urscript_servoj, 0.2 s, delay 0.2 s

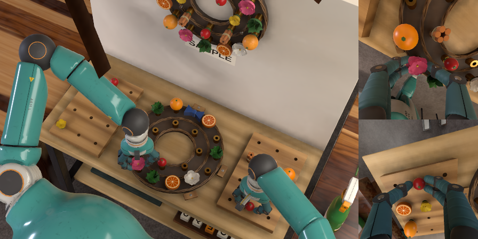R joints 125 97 -96 130 101 -78 -23, 399 -288 867, -1 0 -100, 17 99 0, 22, tips 0 -20 145, 12 20 146, -12 19 147. L joints 144 53 -104 128 -72 64 36, 361 53 872, 0 0 -100, 50 -86 0, 29, tips 0 23 144, 12 -23 146, -12 -24 146. Torso joints 366. Base. Camera -285 -397 2428, 46 23 -86, 47 -88 2
servoj([2.1867, 1.6981, -1.6731, 2.2672, 1.7706, -1.3625, -0.4085]) # right
rq_move(210) # right
set_thumb([0.000, -0.020, 0.145]) # right
set_index([0.012, 0.020, 0.146]) # right
set_middle([-0.012, 0.019, 0.147]) # right
servoj([2.5216, 0.9285, -1.8139, 2.2266, -1.2558, 1.1189, 0.6200]) # left
rq_move(196) # left
set_thumb([0.000, 0.023, 0.144]) # left
set_index([0.012, -0.023, 0.146]) # left
set_middle([-0.012, -0.024, 0.146]) # left
set_torso([0.366])
set_base([0.000, 0.000, 0.0000])

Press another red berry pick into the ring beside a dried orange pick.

servoj([2.2477, 1.6954, -1.7407, 2.2634, 1.7741, -1.3496, -0.4141]) # right
rq_move(246) # right
set_thumb([0.000, -0.013, 0.143]) # right
set_index([0.012, 0.014, 0.145]) # right
set_middle([-0.012, 0.012, 0.144]) # right
servoj([2.5123, 0.9105, -1.8497, 2.2265, -1.2892, 1.0838, 0.6323]) # left
rq_move(226) # left
set_thumb([0.000, -0.004, 0.132]) # left
set_index([0.012, -0.002, 0.138]) # left
set_middle([-0.012, -0.002, 0.138]) # left
set_torso([0.365])
